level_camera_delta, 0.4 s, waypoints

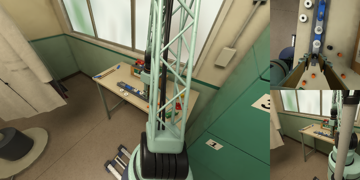R 104 619 611, 0 100 0, 62 0 79, 32. Base. Camera 665, 0 68 74, 100 0 0

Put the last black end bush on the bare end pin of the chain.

R500474502500500500500 B500500500
